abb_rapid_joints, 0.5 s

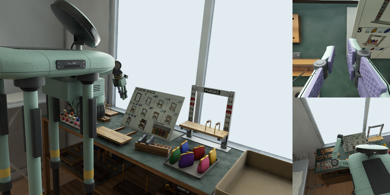R joints -82 95 63 109 85 95 -28, 688 209 982, 34 -2 -94, -1 -100 2, 21. Torso joints 599. Base. Camera -483 -876 1354, 78 58 -23, 61 -79 6
MoveAbsJ [-82.3,94.9,63.4,108.7,85.0,95.3,-27.8], vmax, fine, tool0;
g_MoveTo 21.0;
Set_torso [598.6];
Set_base [0.0,0.0,0.0];

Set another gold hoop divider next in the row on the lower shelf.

MoveAbsJ [-84.2,91.7,67.4,93.5,89.5,92.6,-9.3], vmax, fine, tool0;
